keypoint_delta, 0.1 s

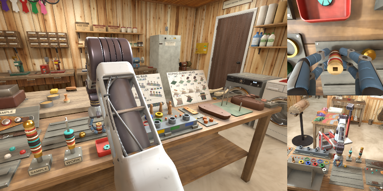R -250 433 675, 0 100 0, -92 0 -40, 23, tips 18 -20 146, 18 18 146, -18 19 146, -18 -18 146. Base. Camera 468, 0 33 95, 100 0 0

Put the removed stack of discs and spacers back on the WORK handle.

R500508500493500497507500503t500506501i500495501m500495501r500505501 B500500500
